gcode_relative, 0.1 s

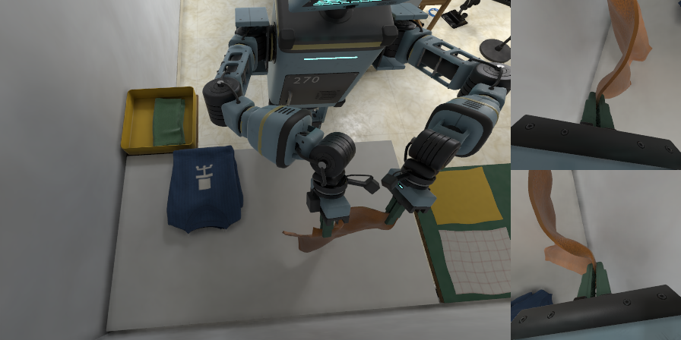R 643 -103 507, 60 6 -80, 80 7 60, 4. L 618 77 466, 56 -18 -81, -83 -9 -55, 3. Base. Camera 708 -280 1114, -35 3 -94, 6 100 1

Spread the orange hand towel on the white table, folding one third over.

T1 G91 G1 X3.1 Y-0.2 Z-1.6 A-0.2 B-0.2 C-1.2 S0.0
T2 G91 G1 X8.5 Y5.2 Z7.5 A2.2 B-0.8 C0.4 S1.2
